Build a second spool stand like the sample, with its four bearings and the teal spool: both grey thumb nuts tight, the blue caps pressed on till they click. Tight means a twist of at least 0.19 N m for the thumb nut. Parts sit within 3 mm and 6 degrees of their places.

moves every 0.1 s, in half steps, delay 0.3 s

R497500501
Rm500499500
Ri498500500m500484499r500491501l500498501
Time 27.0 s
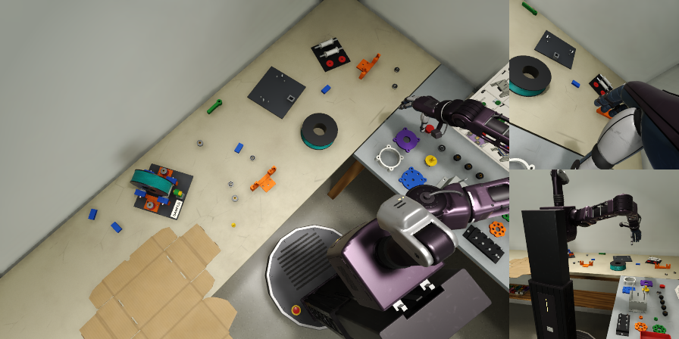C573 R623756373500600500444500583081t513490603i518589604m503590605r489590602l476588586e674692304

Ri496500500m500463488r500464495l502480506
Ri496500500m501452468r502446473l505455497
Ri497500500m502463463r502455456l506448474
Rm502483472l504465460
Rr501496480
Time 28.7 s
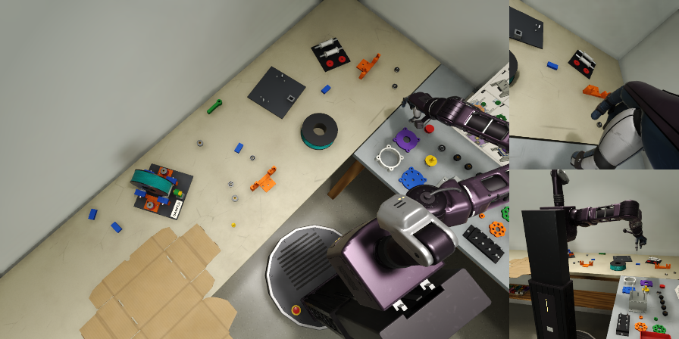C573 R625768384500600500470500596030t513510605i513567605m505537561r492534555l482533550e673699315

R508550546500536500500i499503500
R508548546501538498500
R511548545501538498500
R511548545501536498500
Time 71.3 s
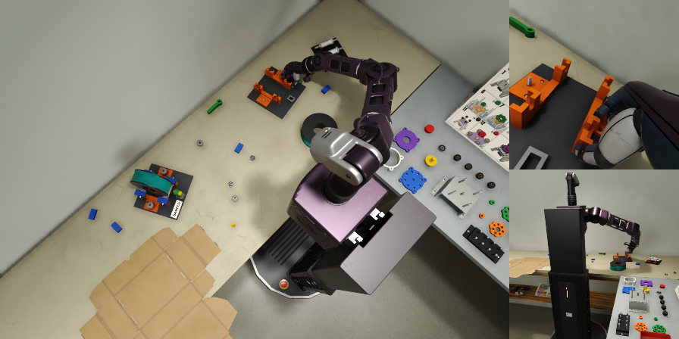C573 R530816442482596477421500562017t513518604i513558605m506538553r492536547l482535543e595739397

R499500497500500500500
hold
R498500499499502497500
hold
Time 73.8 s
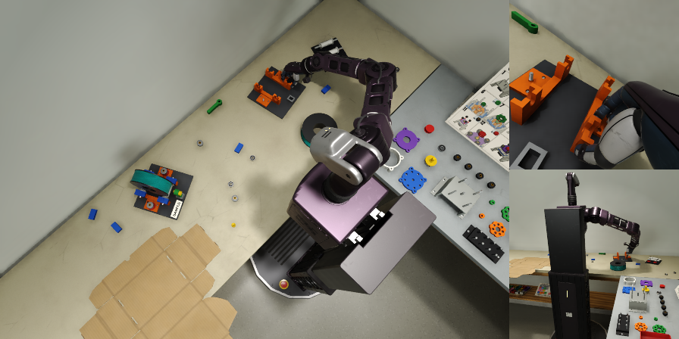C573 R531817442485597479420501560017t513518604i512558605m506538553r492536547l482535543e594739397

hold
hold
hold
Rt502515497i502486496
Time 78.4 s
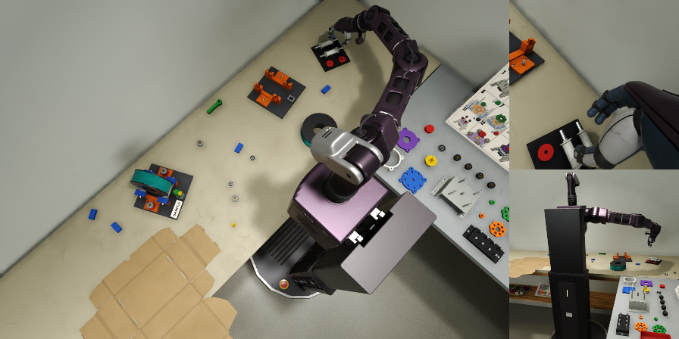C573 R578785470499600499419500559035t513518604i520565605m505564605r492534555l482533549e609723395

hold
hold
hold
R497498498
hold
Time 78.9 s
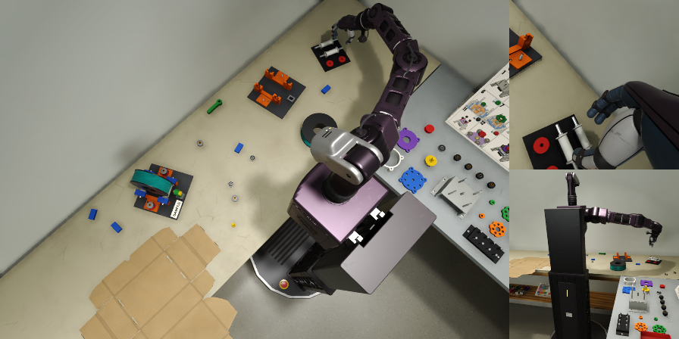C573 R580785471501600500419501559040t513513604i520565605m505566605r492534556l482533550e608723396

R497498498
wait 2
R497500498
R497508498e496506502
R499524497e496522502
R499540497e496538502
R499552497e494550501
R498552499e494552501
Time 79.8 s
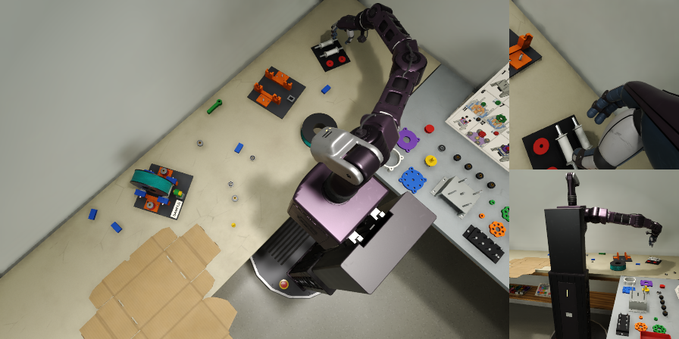C573 R579786471501600500419501559040t513513604i520565605m505566605r492534556l482533550e608723396

R499548497e497550501
R498544496e497548501
R498538496e497542501
R499534497e497538501
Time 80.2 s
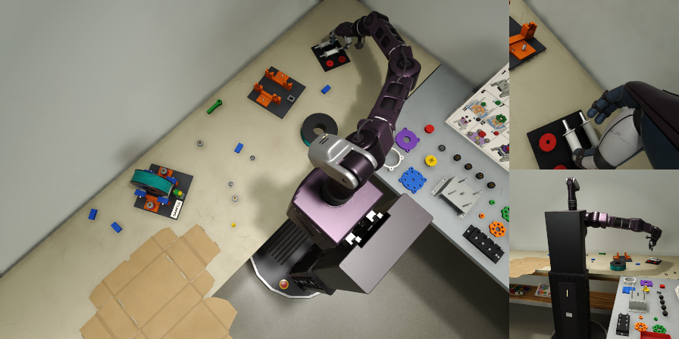C573 R579794471501600500419501559040t513513604i520565605m505566605r492534556l482533550e607732396

R499530497e500538500
R499524497e503534499
hold
hold
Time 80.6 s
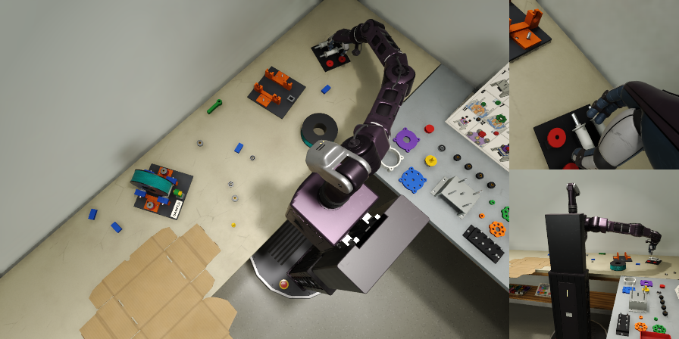C573 R579804471501600500419501559040t513513604i520565605m505566605r492534556l482533550e607741396

hold
hold
hold
R491524496502500501500
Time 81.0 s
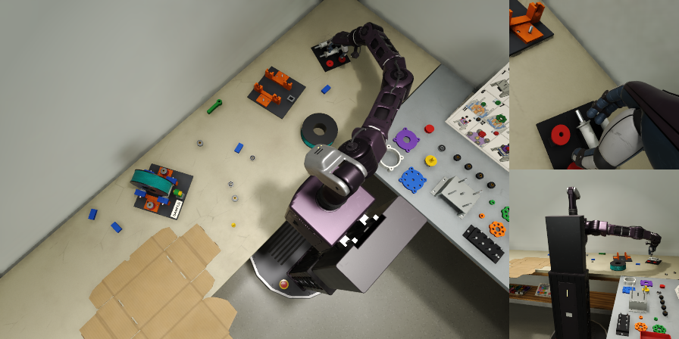C573 R580808471501600500419501559040t513513604i520565605m505566605r492534556l482533550e608745396

R483548493
R481558492
R487554494
R492546494
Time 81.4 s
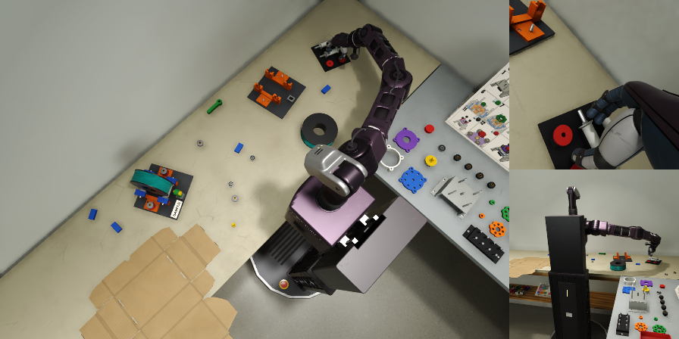C573 R579811470500600500419500559040t513513604i520565605m505566605r492534556l482533550e608746396

R496536495
R499520497
hold
hold
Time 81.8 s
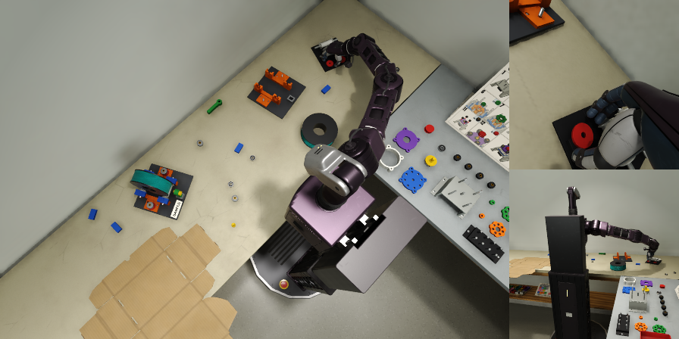C573 R576821470500600500419500559040t513513604i520565605m505566605r492534556l482533550e604752397

hold
Rt500505500i500495500m500495500
hold
Rt500500501m500495500
Rt500499500i500496500m500495500
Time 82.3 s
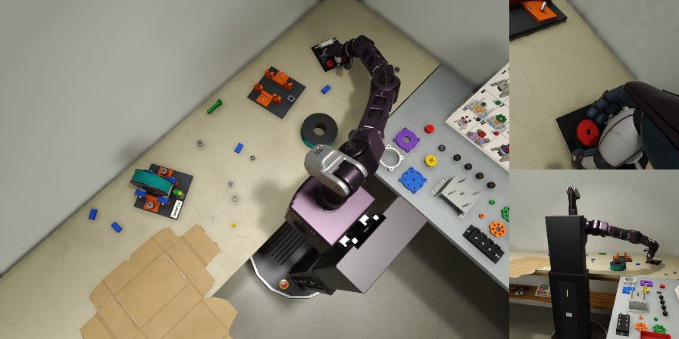C573 R576823470500600500419500559040t513513604i520565605m505566605r492534556l482533550e602754397

Ri500496500m500495500
Ri500496500m500495500
Ri500496500m500499500
Ri500496500
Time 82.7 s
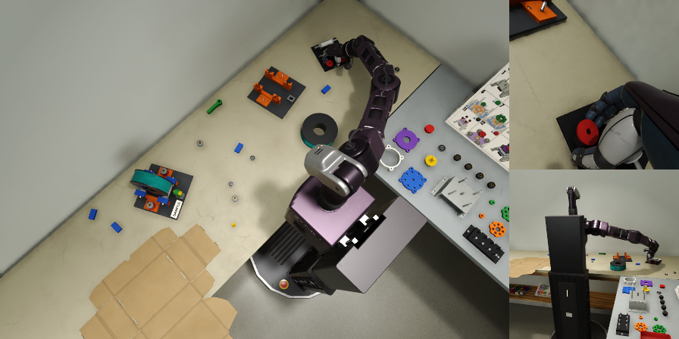C573 R576823470500600500419500559034t513513605i520560605m505560605r492534556l482533550e602754397

Ri500496500
Ri500496500
Ri500496500
Ri500496500
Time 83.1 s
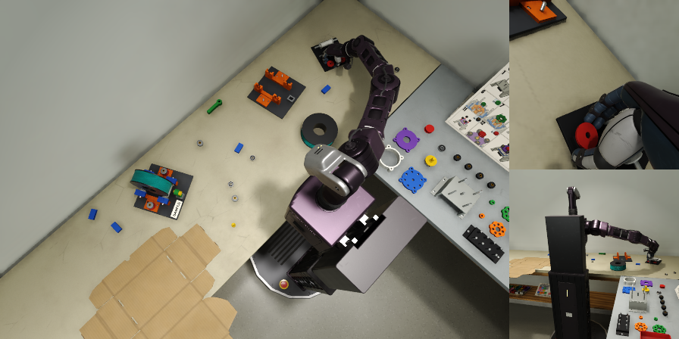C573 R576823470500600500419500559031t513513604i520554605m505558606r492534556l482533550e602754397

Ri500495500
Rt500506500i500499500m500497499
Rt501512499i499498499m500494498r500500498l500500498
Rt501518497i499496497m500492497
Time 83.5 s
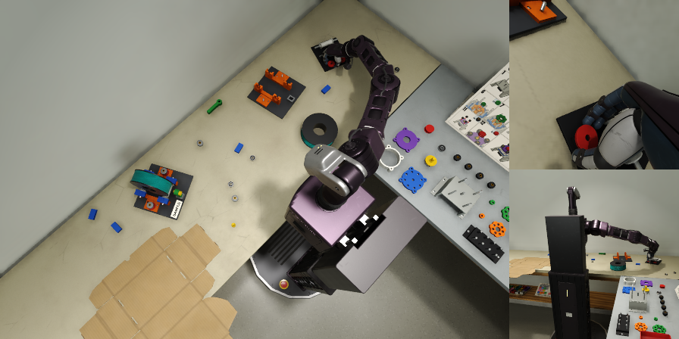C573 R576823470500600500419500559030t513513604i520551605m505558606r492534556l482533550e602754397

Ri499493497r500500497l501500498
Rt502513498i499492498m500492498l501500498
Rt503509498m500496499r500500498
Rt503509499r500500498l500500498
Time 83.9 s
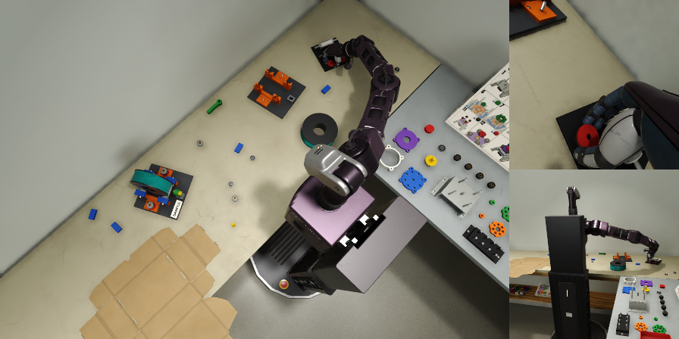C573 R576823470500600500419500559026t512516604i520551605m505557605r492534554l482533549e602754397

Ri498491497r499500498l500500498
R498494496r499500498
R494468494
R488440490t504510498i499492497m500497499r500500498l500501498
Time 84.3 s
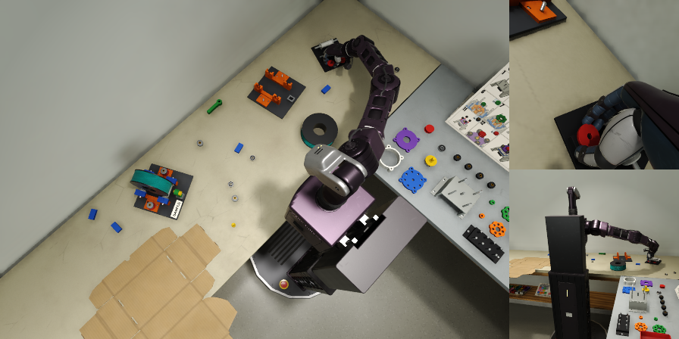C573 R576823470500600500419500559023t512517604i520551606m505554605r492534552l483533547e602754397

R462434470t503512498r500501498
R432448448t503514497i498492497
R413466436t502515497i498491497r500501498l500501499
R405480433499498502500i498490496m499497499
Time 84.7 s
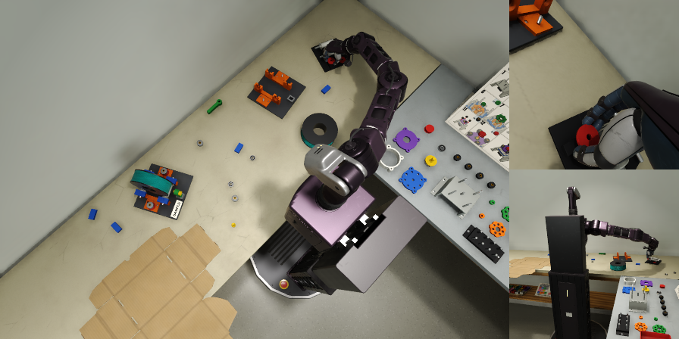C573 R575817469500600500419500559023t513516605i520550605m505553604r491534550l482533545e606749396

R405486433t502515497r500501499
R404486432
R405486430
R405488430
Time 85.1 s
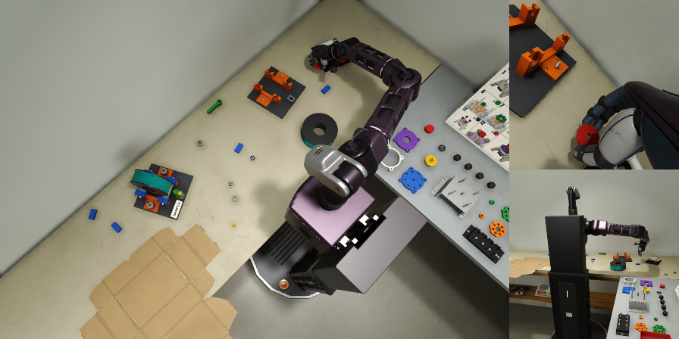C573 R557809456500600500419500558023t513517604i520551605m505554604r492535548l482535543e613742393

R405490433
R404492434e462516521
R404500439500498500500
R405512444
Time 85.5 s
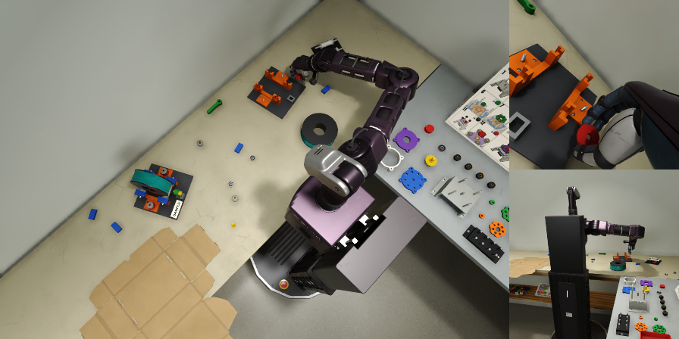C573 R538807442500600500419500558023t513517604i521550605m505553604r492535547l482535543e611742394

R414526455
R426534468t501513497i498491497m501498500r500501499
R437534475499498502500t501510498i498492497m501500500
R451528480
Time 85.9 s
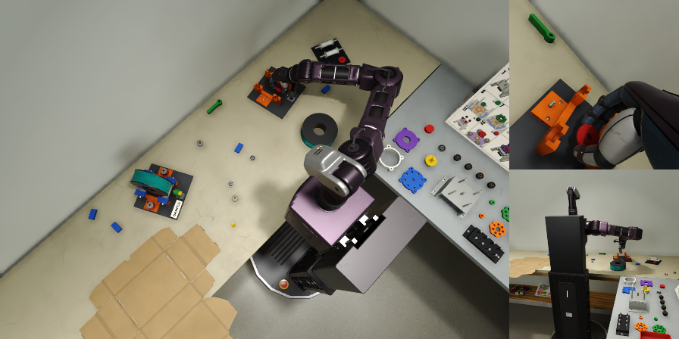C573 R520807431500600500418500558023t513517604i521550605m505553604r492535547l482535543e602747399

R472518488m500499500
R490506493
hold
hold
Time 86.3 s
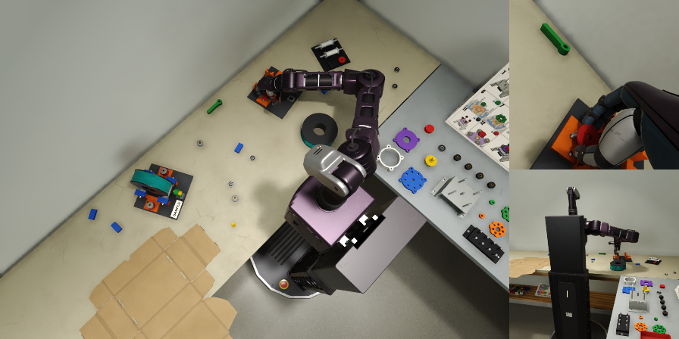C573 R507814426500600500418500557024t513517604i520551605m506554605r492536547l482535543e591755401

hold
hold
hold
R501500498
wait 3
R498500499503500499500
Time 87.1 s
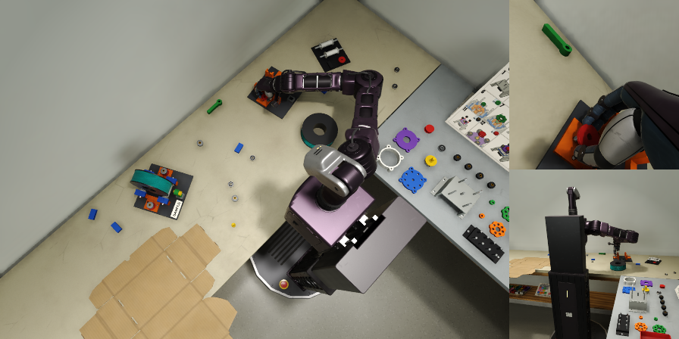C573 R506815425499600500418500557024t513517604i520551605m505554605r492536547l482535543e590756401

R496504499504500498500
R494508498504500498500
R494510498504500498500
R497510498504500498500
R497508498
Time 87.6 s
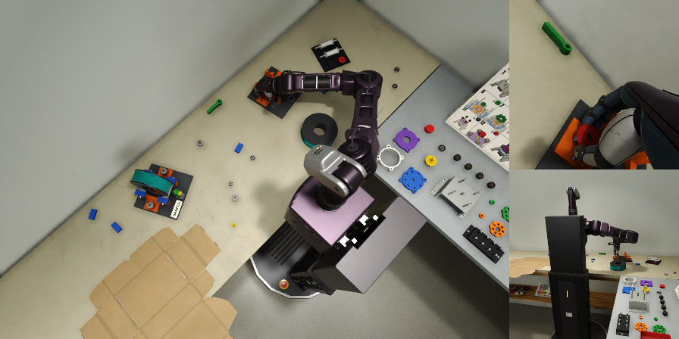C573 R505816425500600501418500557024t513517604i520551605m505554605r492536547l482535543e590756401

R497508498501500498500
R498510499
R499510497
R499510497
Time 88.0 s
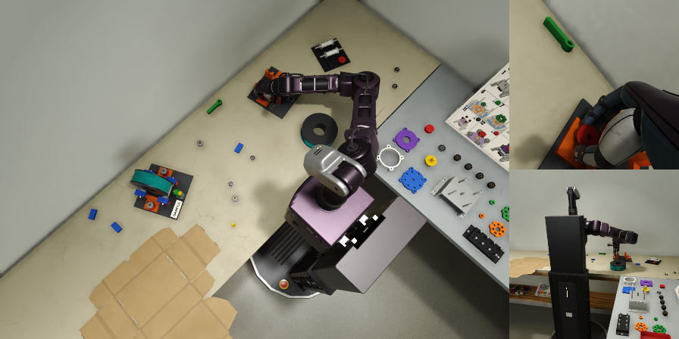C573 R505818425501600503418499557024t513517604i520551605m505554605r492536547l482535543e588758401

R501512498t502512498i499494499m500496499
R500510500t499504499i500500501m500495498
R499508497t498499502i501503503m500496500r500498509l501498507
Rt498494502i501500502m500497501
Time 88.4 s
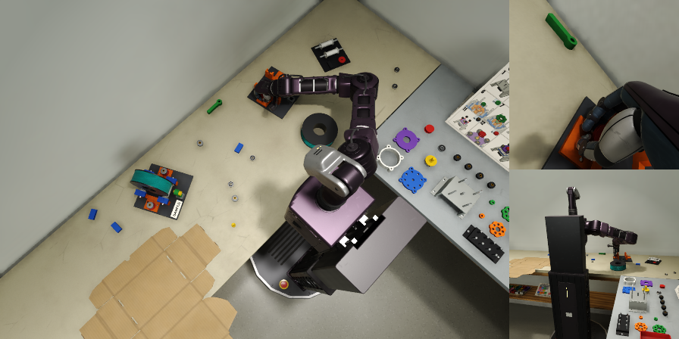C573 R505820425502600503418500557013t514524603i519544603m505554605r492536547l482535543e587759401

Ri501499501m500497501
Ri501498501m500496501l500500502
R498500499m500495500r500500501
Rm500495500
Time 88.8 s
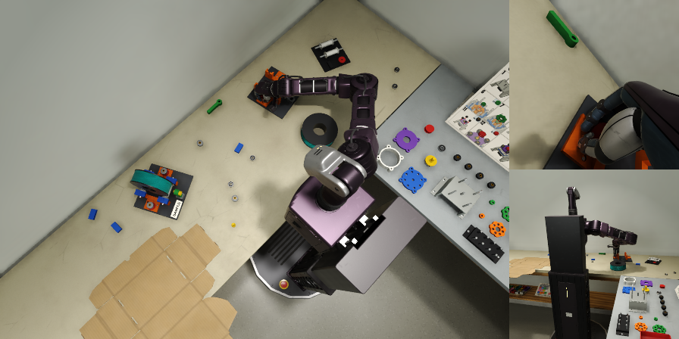C573 R505821425502600503418500557009t513525604i519544605m505549605r492534554l483533549e587759400

Rt500505499i499498499m500498498
Rt501511498i499496498m499497498r500500498l500500498
Rt501514497i498495498m499497498
Rt501514496i499495498m499496498r500500497l501500498
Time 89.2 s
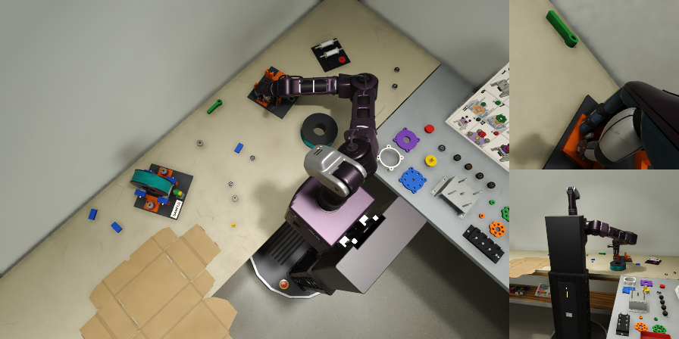C573 R505821425502600503418500557008t513522604i520542606m505543605r492534555l482533550e587759400

hold
Rt500503499i501505501m501506501r499500500
Rt500492501i502517503m501517503r500500502l500500501
Rt500486501i501524502m501521502l500500502
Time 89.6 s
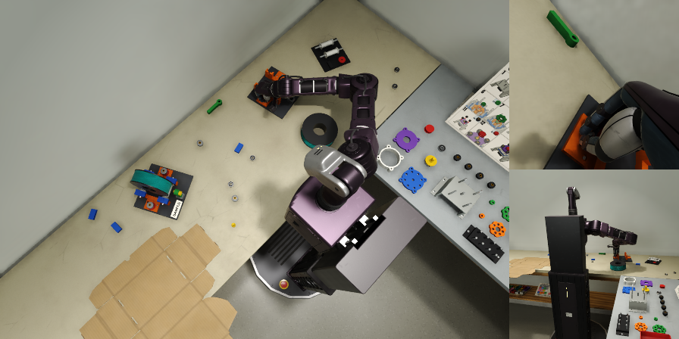C573 R505821425502600503418500557000t513529603i519538604m504541603r492534553l482533548e587760400

Rt500485501i501520501m500517501
Rt500490501i501517499r500500501l500500501
Rt500496500i499514498r500500501
Ri499510499
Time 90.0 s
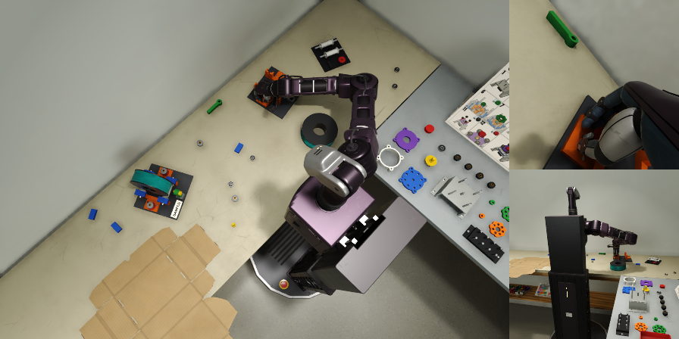C573 R505821425502600503418500557015t513524604i520549605m505554605r492534554l483533549e587759400

Ri499501500r500500501
Ri500496501
R498494499r499501501
R498478499
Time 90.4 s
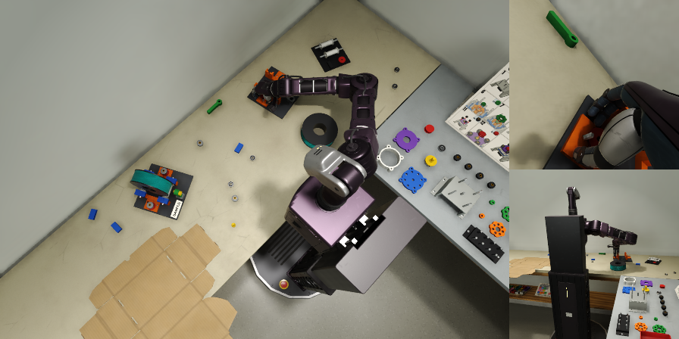C573 R505821425502600503418500557038t513515604i520569604m505563605r492533555l482533550e587759400

R502460501
R511448509
R518444517
R521448523r501500500
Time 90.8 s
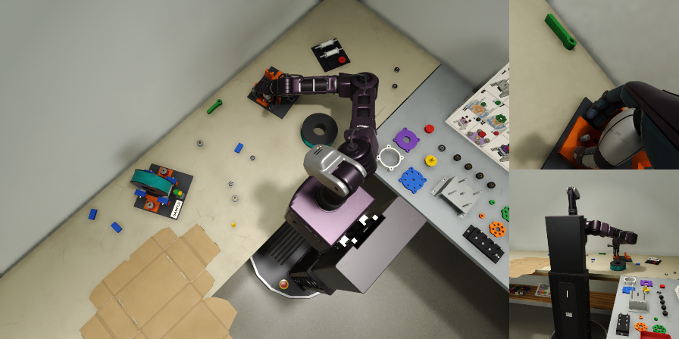C573 R504820425502600503418500557036t513515604i520564605m505563605r491534556l482533550e587759401

R519460522
R510478514
R502492504
hold
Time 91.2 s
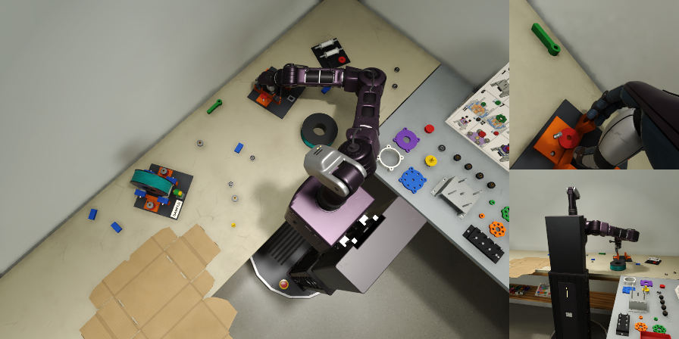C573 R508808430502600503418500557036t513515604i520564605m505563605r492534556l482533550e591753401

hold
R498500496502492497500t500501500
R496498495507484493500t500506499i500498500m500497499r500500499
R494496494509476489500t500502500m500499500
R493496493509472487500t500504500m500498500
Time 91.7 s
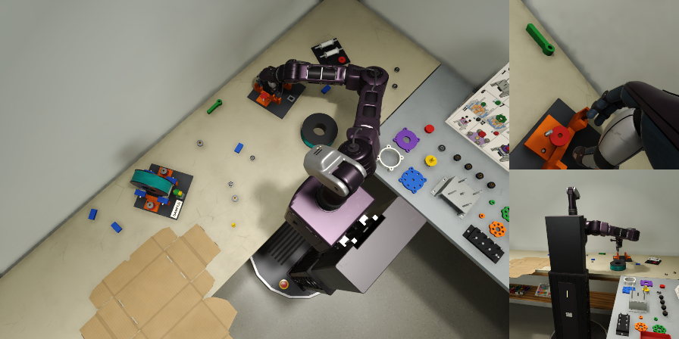C573 R509806431502600503418500557036t513515604i520564605m505563605r492534556l482533550e592752401

R492496494509472487500t500498501i500501501m500501501
R492498494512470486500i500500501
R493496493512470486500
R493496493510472488500i500499500
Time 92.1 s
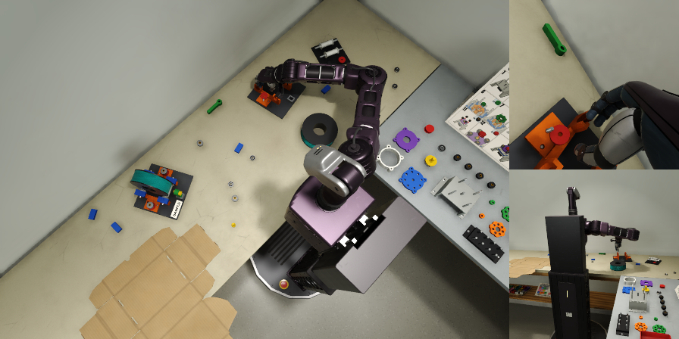C573 R508806430507599508411502546031t513518604i520562605m505561605r492534555l482533550e591751402

R494496494508476488500
R496498495507480490500
R496498495506482492500
R496498495504484493500
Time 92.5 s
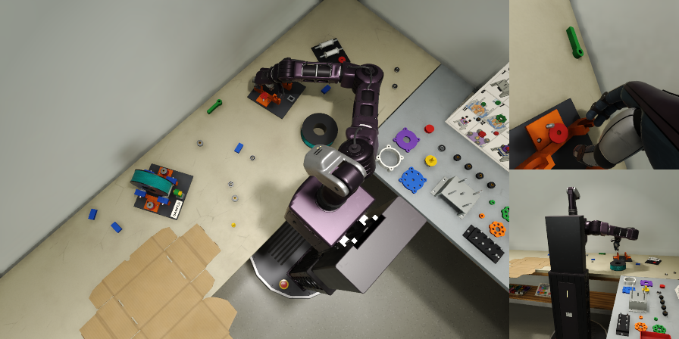C573 R507805430514597519403509524033t513517605i520562606m505562606r492534555l482533550e588751403

hold
R498498496501498498500
R499498497
hold
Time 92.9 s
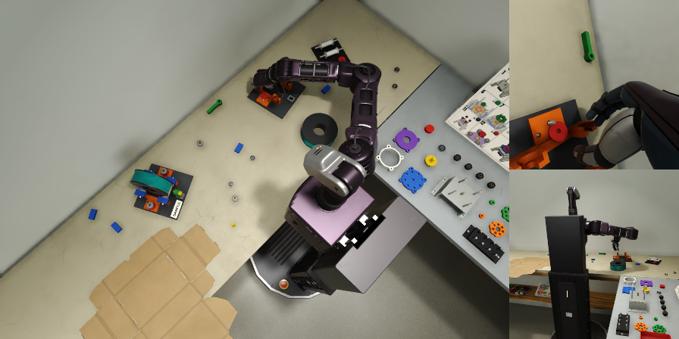C573 R506805429517595525402515512033t513516605i520562606m505562606r492534555l482533550e586750404

hold
R499524497
R499548497
R499558497
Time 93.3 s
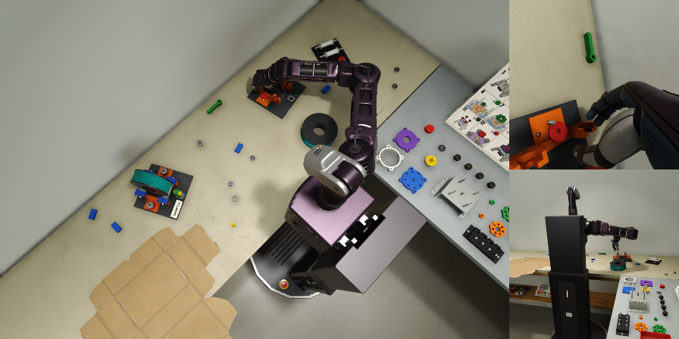C573 R506805429518595526402515511033t513516605i520562606m505562606r492534555l482533550e586750404

R499554497e492516497
R499544497
R498534499
R499520497
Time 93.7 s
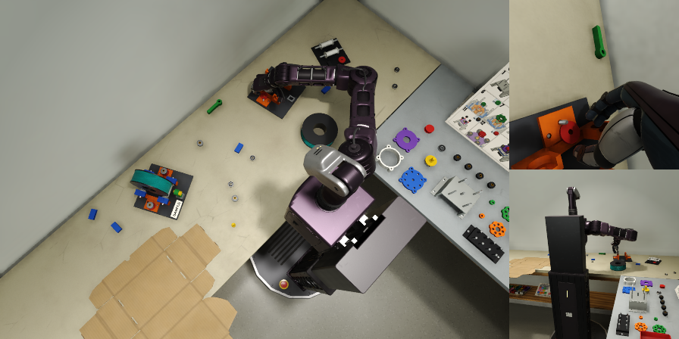C573 R506814429518595525402515511033t513516605i520562606m505562606r492534555l482533550e585753403

hold
hold
Ri501501500
R501502498
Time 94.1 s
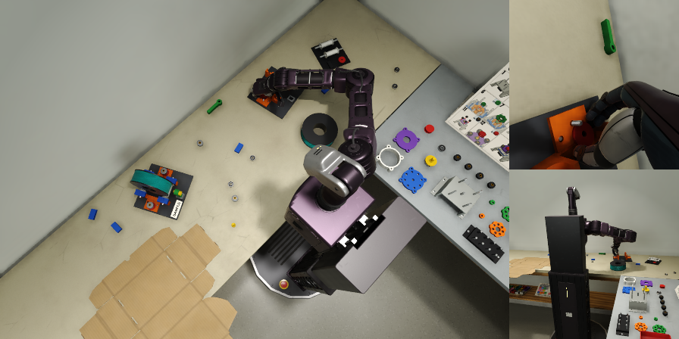C573 R506820429517595526402515511033t513516605i519561605m505562606r492534555l482533550e583756403

Rt500506500i501500500m500494500
hold
Rm500494500
Rt500505500m500494500
Rt500505500m500494500
Rt500501499m500499499
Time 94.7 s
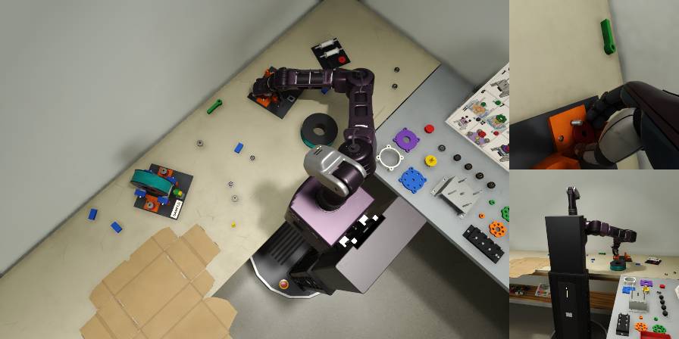C573 R506820429517595526402515511027t513520605i520561605m505558606r492534555l482533550e583756403

Rt500506498i500497500m500497498
Rt500507498i500496500m500496498r499500498l500500498
hold
Ri500497499r500500498
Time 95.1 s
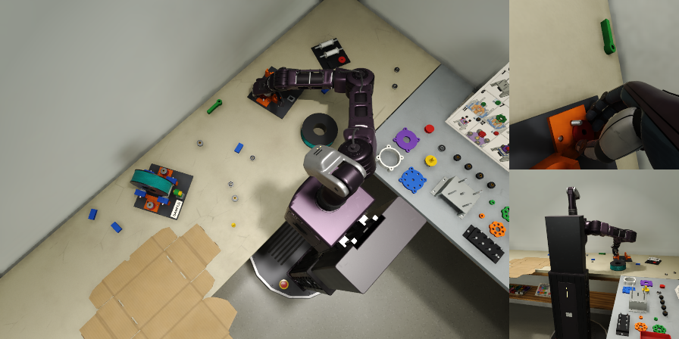C573 R506820429517595526402515511023t513523605i520561605m505555606r492534555l482533550e583756403

Rt501504499r500500498l500501498
Rt501505498i500498499m500495498r500500498
Rt501506498r500500498l501500498
R501498498t501507498i499498500m500494498r500500498l500501498
R502472497t501509498i499497500r500500498
R501444496499504502500t501510497m500493497r500500498l500501498
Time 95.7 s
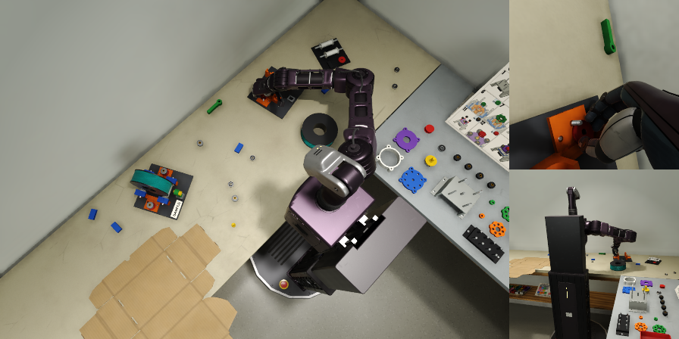C573 R506820429517595526402515511017t513527603i520558605m505555605r492534552l482533547e583756403

R499446494494516508500r500501498
R500466493490526512500t500507498i500496499m500494498l500501498
R501490491487532516500r500501498
R502502494490528512500t499493504i501499501m500500503r500499507l500498506
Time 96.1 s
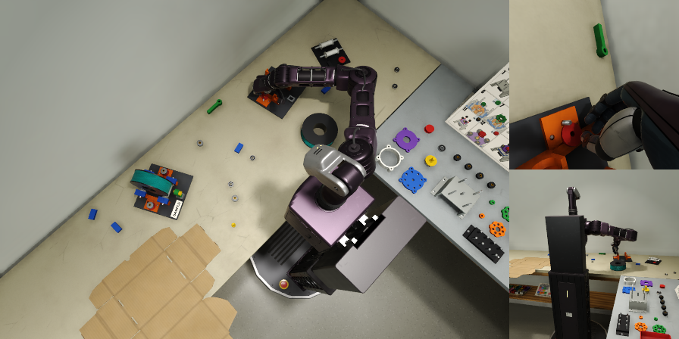C573 R506813429517595525402514513005t514535601i519555604m505549603r492534549l482534544e585754403

Rt499493504i501500501m500500503
R499500497499504502500t499495503i501499501m500499502
Rt500501501i500497500m500496500
R499500497t500503500i500496500m500495500
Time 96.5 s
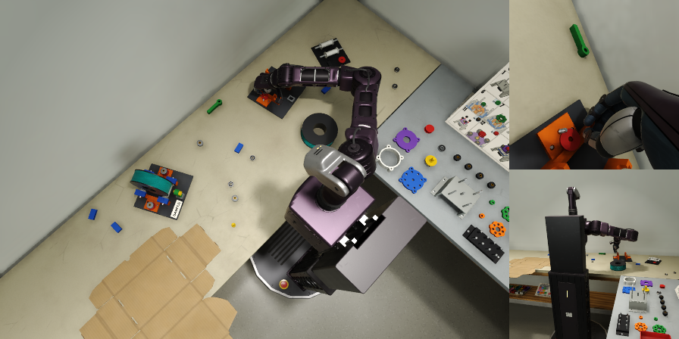C573 R506811428512598515405507530000t514538601i519552604m505546603r492535549l482535544e587753402

R499498497t500504500i500496500
R501494498503506499500i500496500m500498500
R500488500507512500500t500503500i500496500
R500486500512518500500i500496500
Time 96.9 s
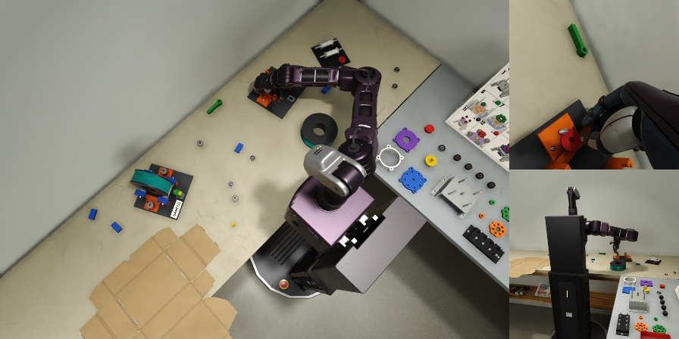C573 R506811428512598514405507532001t513533604i520550605m505543605r492534555l482533550e588754402

R500482500514522500500i500496500
R501482498514524500500t500503499i500499500m500498499
R500482500513522499500t500506498i499499499m500497498r500500498l501500499
R502486501510520499500l501501498
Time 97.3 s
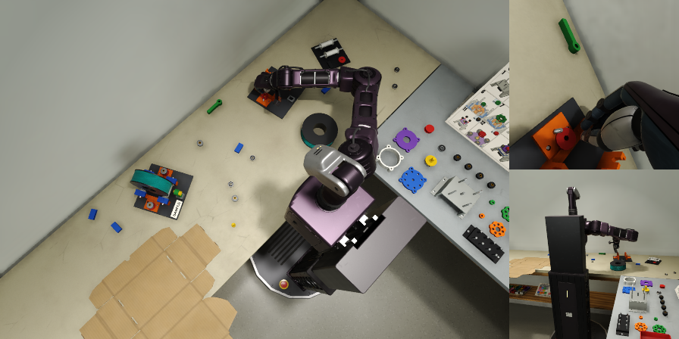C573 R506809428513597518409504541000t513535605i520545605m505543606r492534555l482533550e588754402

R502488501510516499500m500497499r500500497l501500498
R501492498507510500500l500500498
R499496497503504499500r500500498l500500498
Rr500501498
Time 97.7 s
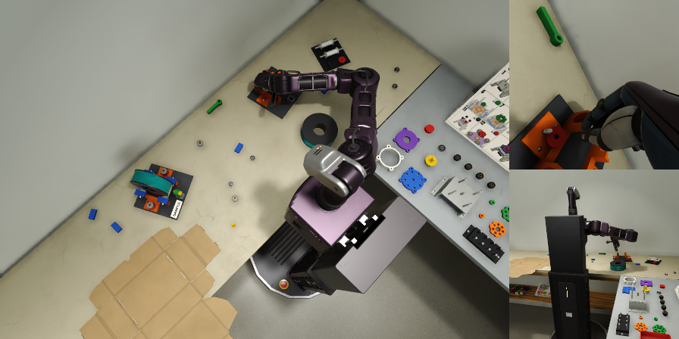C573 R507806429516596524416501555000t513536604i520545605m505542605r492534554l482533548e586755402

Rl500501499
hold
Rt500504499i500499500
Rt499497501i500508502m499496497
Rt499480503i501520504m498489483r500500501l500500501
